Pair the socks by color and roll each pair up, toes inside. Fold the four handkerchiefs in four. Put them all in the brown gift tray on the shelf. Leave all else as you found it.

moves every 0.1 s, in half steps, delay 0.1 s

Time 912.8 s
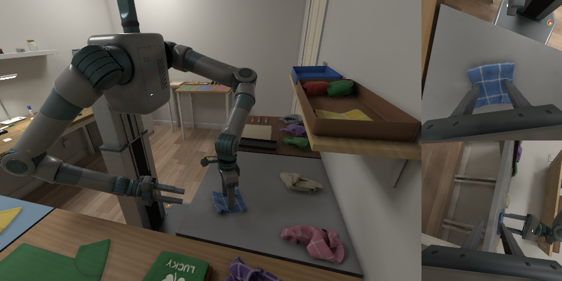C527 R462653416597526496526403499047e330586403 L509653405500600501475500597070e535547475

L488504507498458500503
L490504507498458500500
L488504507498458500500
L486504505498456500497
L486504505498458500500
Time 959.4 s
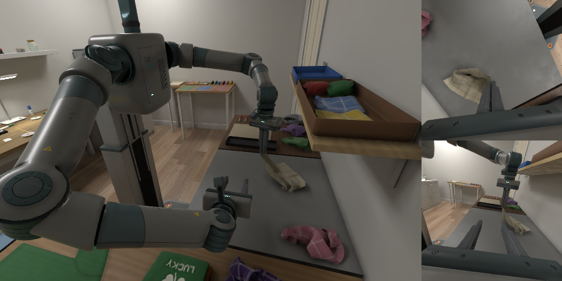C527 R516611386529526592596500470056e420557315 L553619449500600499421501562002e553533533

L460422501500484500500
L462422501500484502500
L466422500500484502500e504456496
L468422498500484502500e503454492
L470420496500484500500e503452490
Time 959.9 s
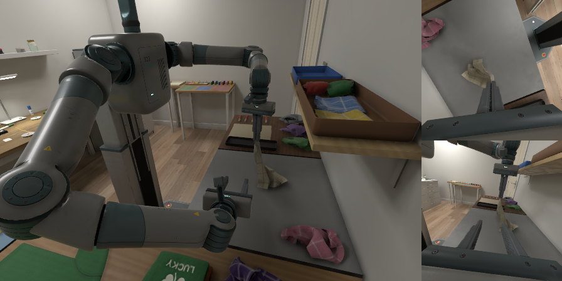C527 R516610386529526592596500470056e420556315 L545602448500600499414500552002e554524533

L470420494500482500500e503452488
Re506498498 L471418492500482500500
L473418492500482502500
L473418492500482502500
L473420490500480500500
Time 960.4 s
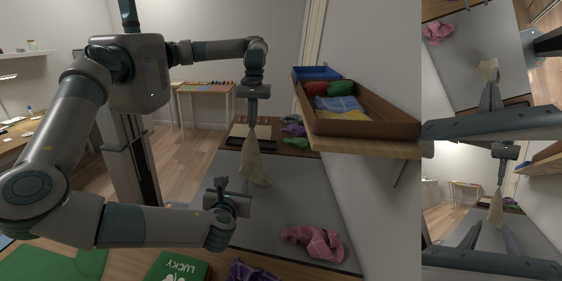C527 R516611386529526592595500470056e420556314 L539584446500600499408500540002e554512530

L473422486500480500500
L473422482500480500500
L472430480500480500500
L476440480500482500500
L481456483500486500500
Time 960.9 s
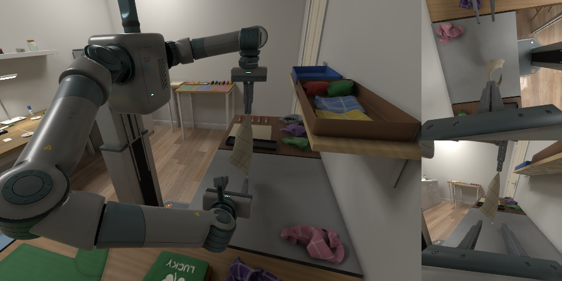C527 R516611386529526592596500470056e420556314 L534569442500600499403501525002e553502525

L487470489500490502500
L494484494
L496492500
hold
hold
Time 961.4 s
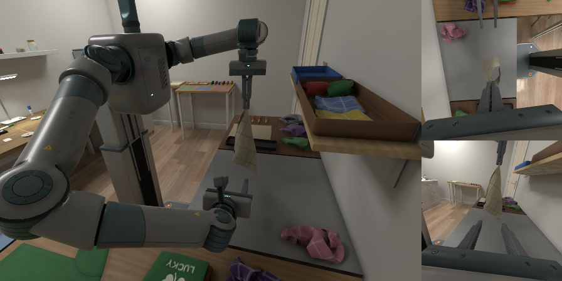C527 R516611387529526592595500470056e420556314 L532565440500600500402500521002e553500523

hold
hold
hold
hold
hold
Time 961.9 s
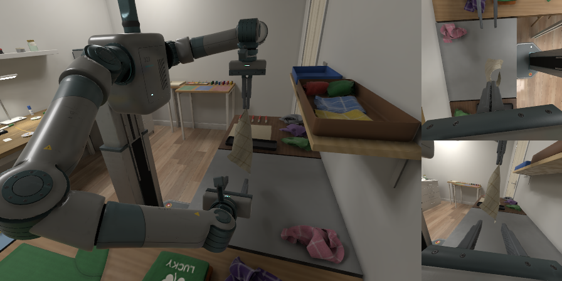C527 R516611386529526592595500470056e420556314 L532565440500600500402500521002e553500523

hold
hold
hold
hold
hold
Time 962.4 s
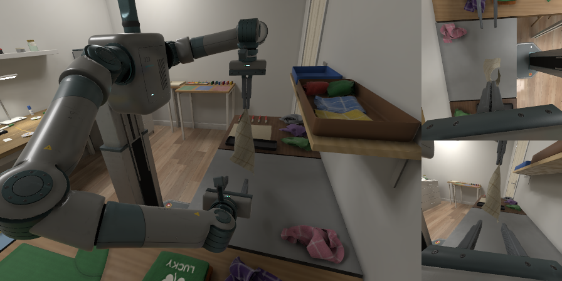C527 R516611386529526592595500470056e420556314 L532565440500600500402500521002e553500523

hold
hold
hold
hold
hold
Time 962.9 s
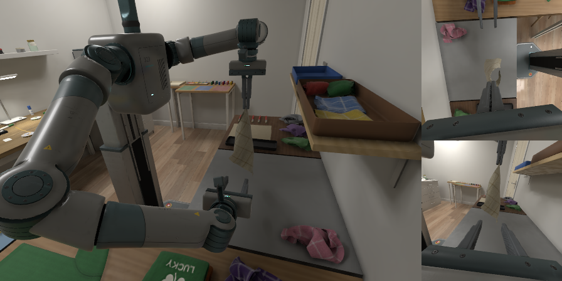C527 R516611386529526592595500470056e420556314 L532565440500600500402500521002e553500523

hold
hold
hold
hold
hold
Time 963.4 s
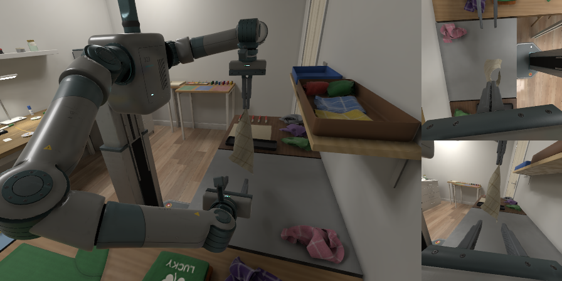C527 R516611386529526592595500470056e420556314 L532565440500600500402500521002e553500523

hold
hold
hold
hold
hold
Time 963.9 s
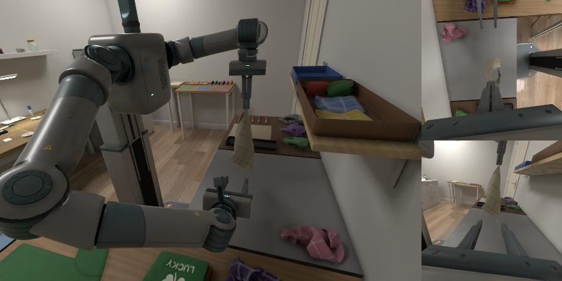C527 R516611386529526592595500470056e420556314 L532565440500600500402500521002e553500523

hold
hold
hold
hold
hold
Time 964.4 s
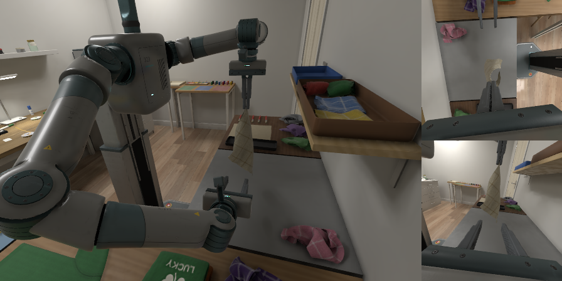C527 R516611386529526592595500470056e420556314 L532565440500600500402500521002e553500523

hold
hold
hold
hold
hold
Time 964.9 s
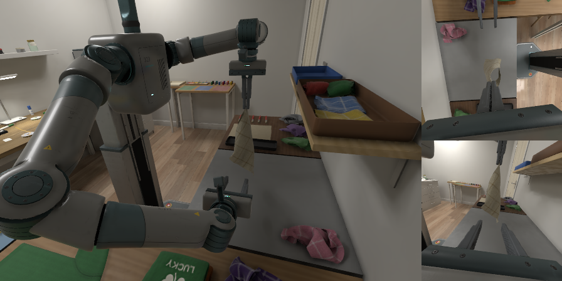C527 R516611386529526592595500470056e420556314 L532565440500600500402500521002e553500523

hold
hold
hold
hold
hold
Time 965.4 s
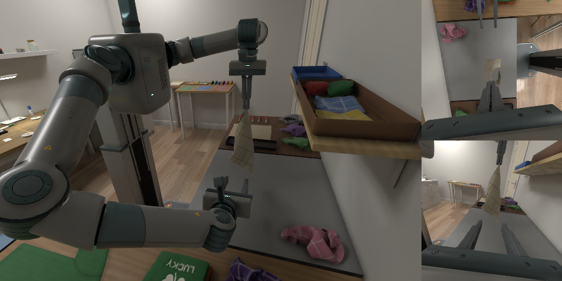C527 R516611386529526592595500470056e420556314 L532565440500600500402500521002e553500523

hold
hold
hold
hold
hold
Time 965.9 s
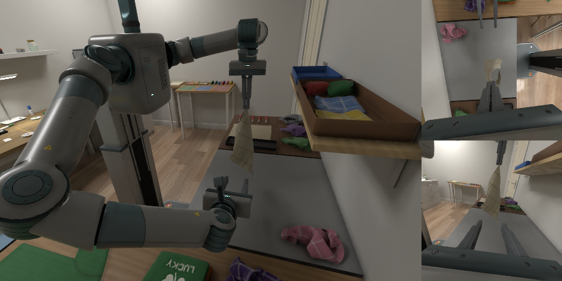C527 R516611386529526592595500470056e420556314 L532565440500600500402500521002e553500523

hold
hold
hold
hold
hold
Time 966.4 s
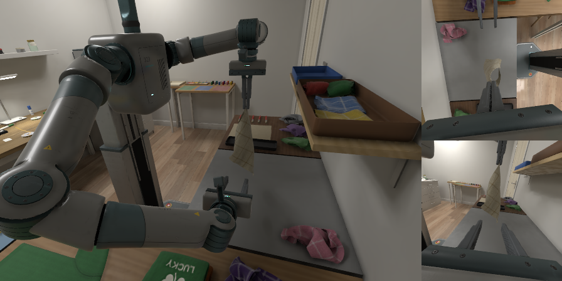C527 R516611386529526592595500470056e420556314 L532565440500600500402500521002e553500523

hold
hold
hold
hold
hold
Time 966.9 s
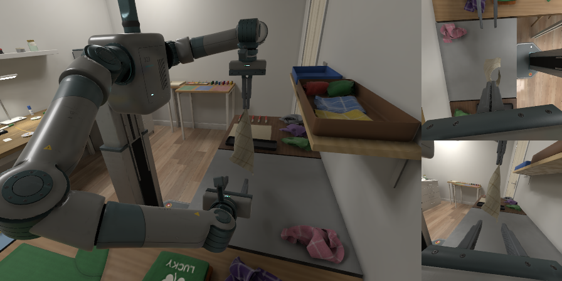C527 R516611386529526592595500470056e420556314 L532565440500600500402500521002e553500523

hold
hold
hold
hold
hold
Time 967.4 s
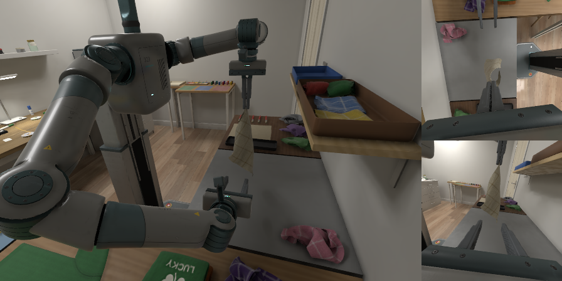C527 R516611386529526592595500470056e420556314 L532565440500600500402500521002e553500523

hold
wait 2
L498498502498496500500
L498498502498492502500
L498498502496484504500
L498498502497478508500
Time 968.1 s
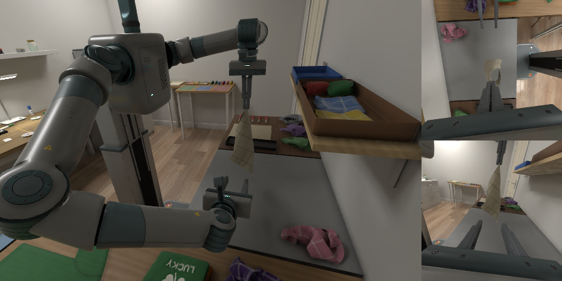C527 R516611386529526592595500470056e420556314 L532565440499600499402499518002e553500524

L500498504495474510500
L500498504493472511500
L498498504493470511500
L496498502493470511500
L498498502493470511500
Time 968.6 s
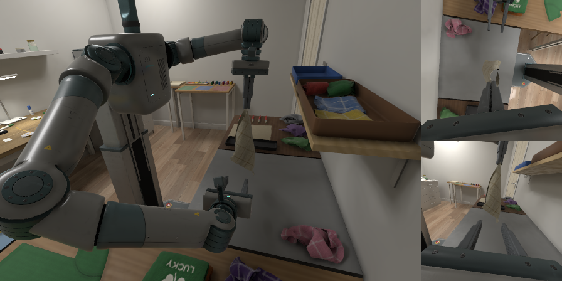C527 R516611387529526592595500470056e420556314 L532565440493600494400493500002e553502527

L498498502493470511500
L498498502493470511500
L498498502493470513500
L498498502493470513500
L498498502493470513500
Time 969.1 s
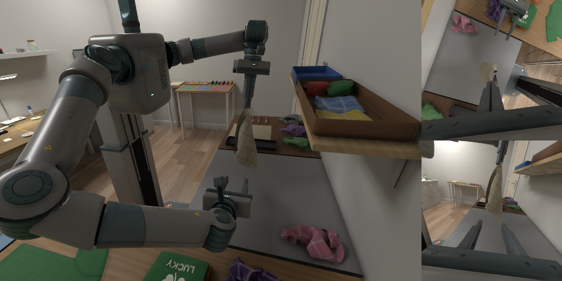C527 R516611386529526592595500470056e420556314 L532565440486598486404483476002e554506534

L498498502495470510500
L498498502495470510500
L498498502493470511500
L498498502493470511500
L498498504493470511500
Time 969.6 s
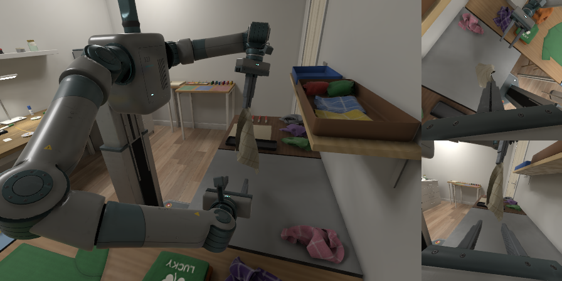C527 R516611386529526592595500470056e420556314 L532565440482596479413474458002e554508538

L498498504493470511500e498508524
L498498504493470513500
L498498502493470513500
L498498502493470513500
L498496502493470511500
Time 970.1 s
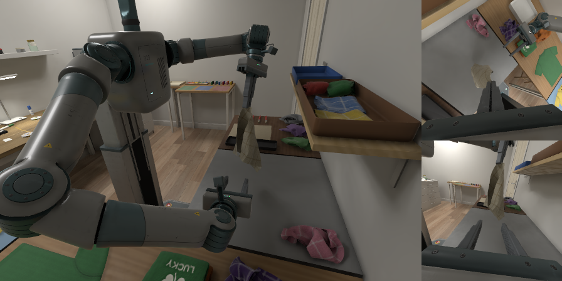C527 R516611386529526592595500470056e420555315 L532565440480593468429464439002e553510546

L498496502493468511500
L498498502495468510500
L498498502493470511500
L498498502493470511500
L498498502493470513500
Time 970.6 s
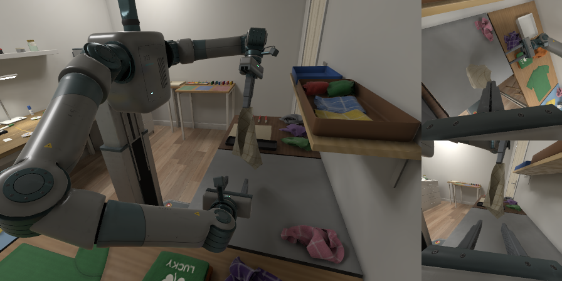C527 R516611387529526592596500470056e420555315 L532564440481589459449455427002e552513552

L498498502493470513500e494504523
L498498502495472510500
L498498502495474508500
L498496502494480506500
L498498504496484506500
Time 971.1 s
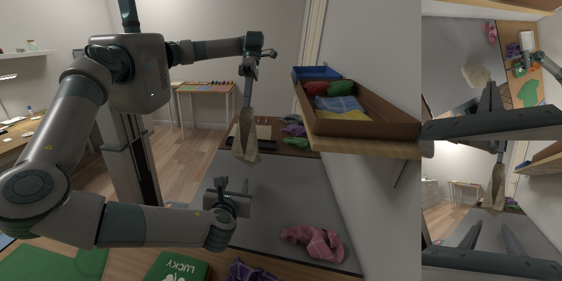C527 R516611386529526592595500470056e420556314 L532564439484586451470449420002e550513557

hold
hold
hold
hold
hold
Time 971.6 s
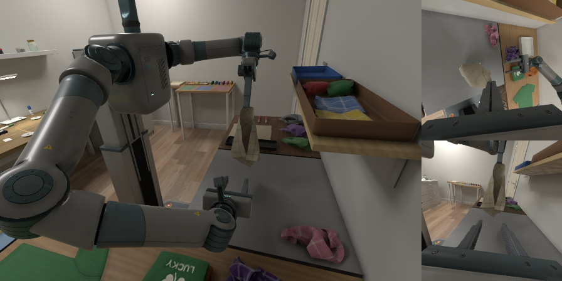C527 R516611386529526592595500470056e420556314 L532564440485585449475447419002e550514558

hold
hold
hold
hold
hold
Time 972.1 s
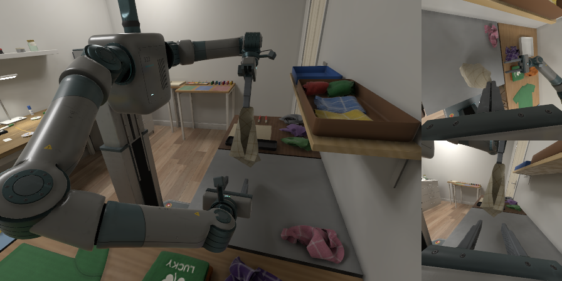C527 R516611387529526592595500470056e420556314 L532564440484585449475447419002e550514558

hold
L498498502500498496500
L498498502502496494500
L498498502503492486500
L498498502503488482500
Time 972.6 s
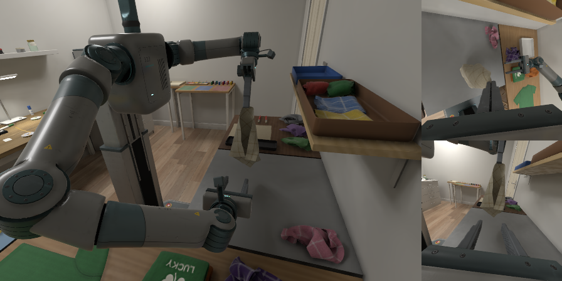C527 R516611387529526592595500470056e420556314 L532564440489586450475449418002e550512557

L498500502504486476500
L498498502506484473500
L498498502506484473500
L498498502506484473500
L498498502506484473500
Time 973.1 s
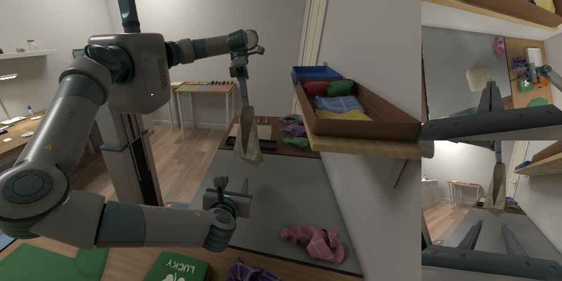C527 R516611386529526592596500470056e420556314 L532564439511588453475457413002e551506551

L498498502506484471500
L498498502506484471500
L498498504506484471500
L498498504506484473500
L500498502506484471500e503474426
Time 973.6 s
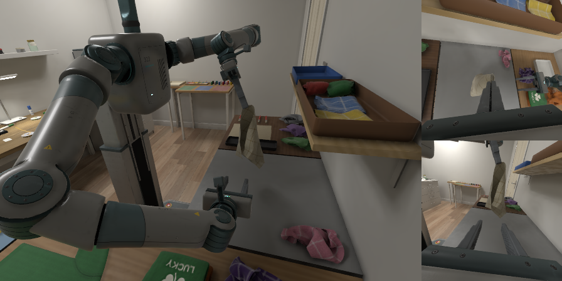C527 R516611386529526592596500470056e420556314 L532564440535585460478466409002e553501538

L498498502506484473500
L498498502506484471500
L498496502506484473500
L498498502504486476500
L498498504503490480500
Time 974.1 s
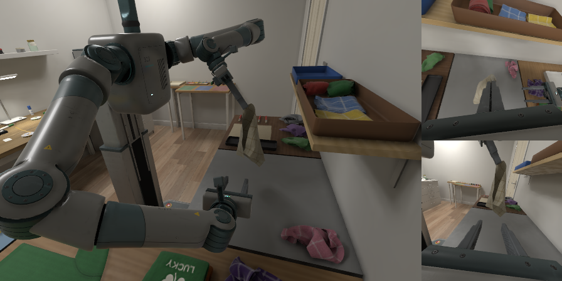C527 R516611386529526592595500470056e420556314 L532564439556577469483474405002e552497520

L498498504503492486500
hold
hold
hold
hold
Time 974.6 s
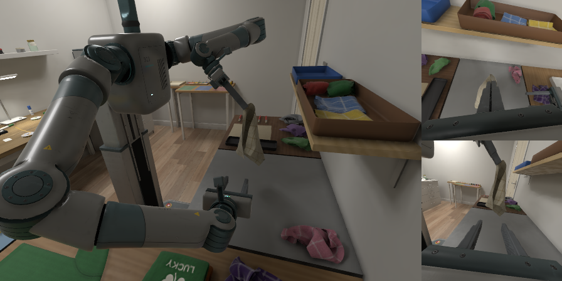C527 R516611387529526592595500470056e420556314 L532564439561574472485477404002e551496514

hold
hold
hold
hold
hold
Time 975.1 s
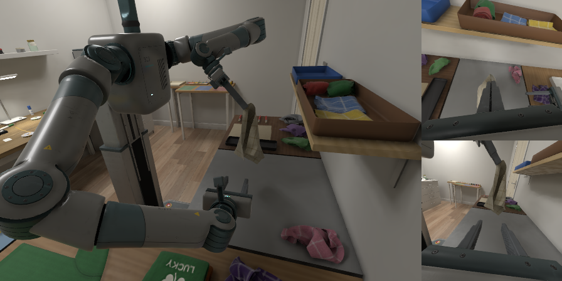C527 R516611386529526592595500470056e420556314 L532564439561574472485477404002e551496514

hold
hold
hold
hold
hold
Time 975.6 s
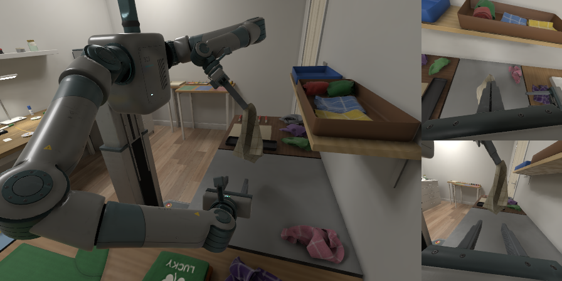C527 R516611386529526592595500470056e420556314 L532564439561574472485477404002e551496514

hold
hold
hold
hold
hold
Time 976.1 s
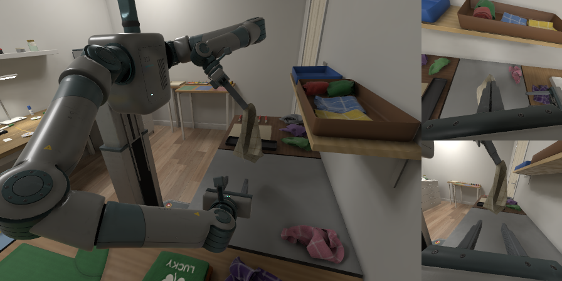C527 R516611386529526592595500470056e420556314 L532564439561574472485477404002e551496514

hold
hold
hold
hold
hold
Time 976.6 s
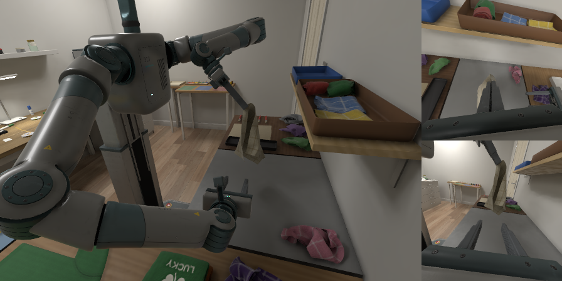C527 R516611386529526592595500470056e420556314 L532564439561574472485477404002e551496514

hold
hold
hold
R503498510500496500497
R507500520500492500495
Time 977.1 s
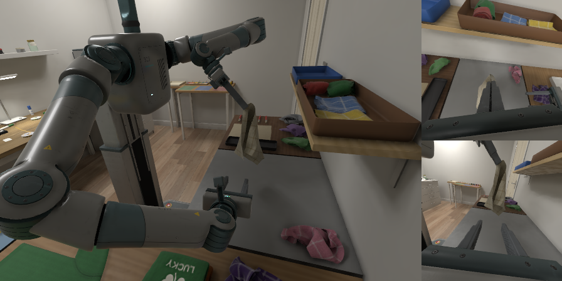C527 R516611387529526592596500470055e420556314 L532564439561574472485477404002e551496514

R517502537500484500500
R522504553502480500496
R527504562502474500500
R529504566504472500497
R529502568502472500500
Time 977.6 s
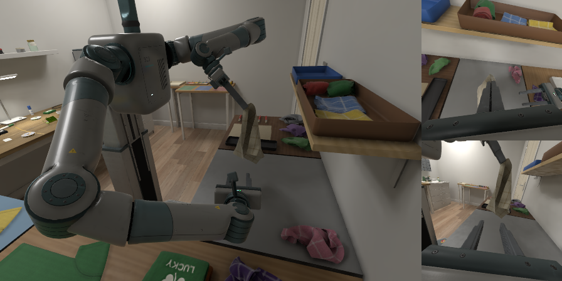C527 R520612396515525596599501484044e430561318 L532564439561574472485477404002e551496514

R529504568502472500497
R529504566502472498500
R529506566502472500496
R531504566502474500500
R529504562502474500500
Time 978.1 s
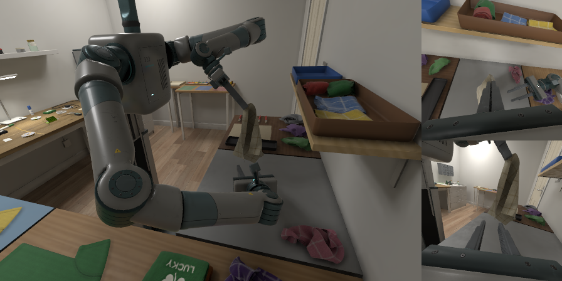C527 R528613411492522597600500508037e454568330 L532564439561574472485477404002e551496514

R522502551502480500500e576508551
R513502537502486500500
R505498520500492498500
R501498510
hold
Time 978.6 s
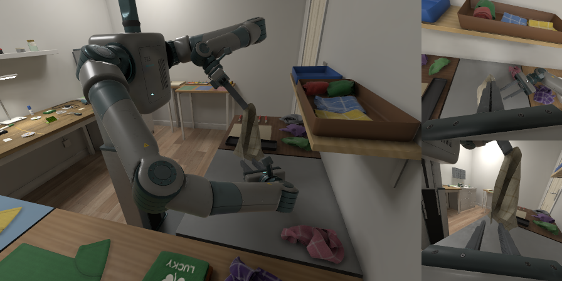C527 R531614419482521596598500519037e465569337 L532564439561574472485477404002e551496514

hold
hold
hold
hold
hold
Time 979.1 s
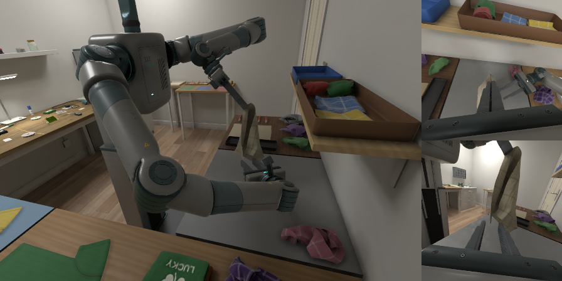C527 R531614419482521596598499519037e465569338 L532564439561574472485477404002e551496514

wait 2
R497500510498504500497
R493502521498506500495
R490504533496510500500
R489504541496510500500
R491506543496510500500
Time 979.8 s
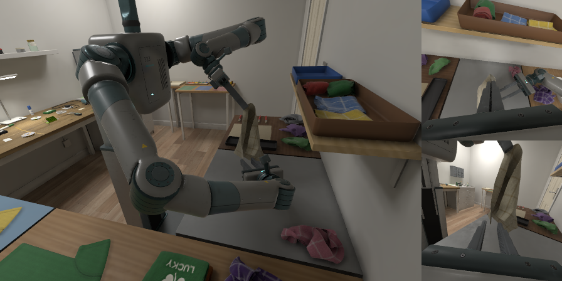C527 R530614422486523596599500515032e462570336 L532564439561574472485477404002e551496514

R493506541496506500496
R494506534
R494504532500500500496
R496504530500500500500
R496504528500500500489
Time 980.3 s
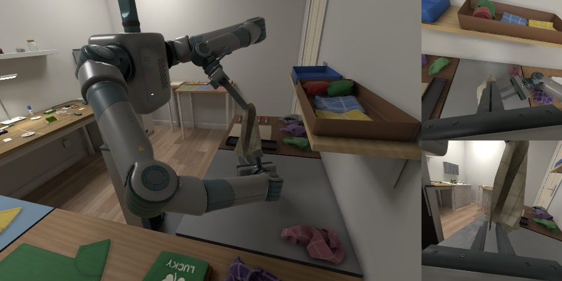C527 R529616430489524596599500512024e461572337 L532564439561574472485477404002e551496514

R495502520
R497502512
hold
hold
R498498502
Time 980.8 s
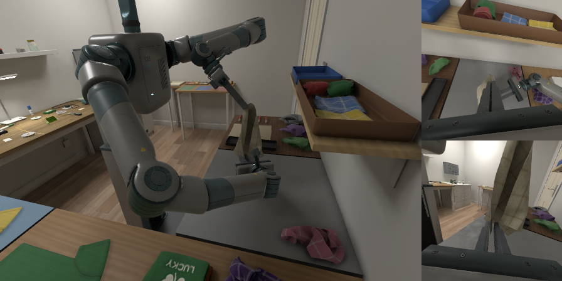C527 R529617433489524596599500512013e462573338 L532564439561574472485477404002e551496514

R498498502500500500496
hold
hold
hold
hold
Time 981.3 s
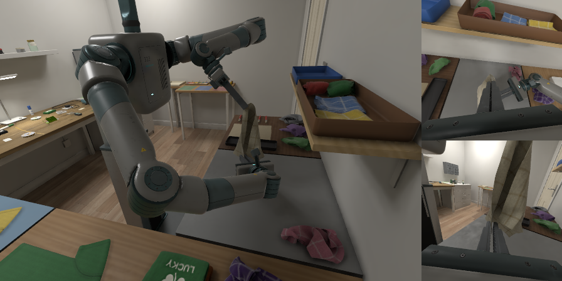C527 R529617433489524596599501512008e462573338 L532564439561574472485477404002e551496514

hold
hold
hold
hold
R498498502500500500492
hold
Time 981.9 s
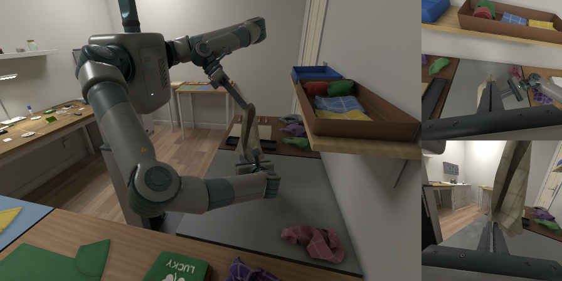C527 R529617433489524596599501512002e462573338 L532564439561574472485477404002e551496514

hold
hold
hold
hold
hold
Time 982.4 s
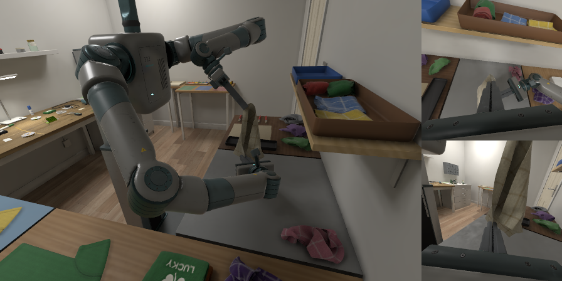C527 R529617433489524596599501512002e462573338 L532564439561574472485477404002e551496514

hold
hold
hold
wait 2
R496494494498502498500 L496500502498500504500
R491490487496504498500 L494500502497498508500
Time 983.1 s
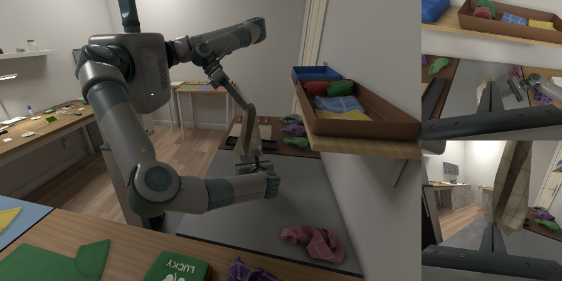C527 R529617433489524596599501511002e461573337 L532564439561574472485477404002e551496514

R482482469492506499500 L490500501495496514500
R475476456490510499500e463462453 L488500499493494521500
R470472444488512499500 L484502497492492527500
R468470440486514499500 L484502495492490531500e507518540
R465468438484516499500 L484504495490490533500e505518542
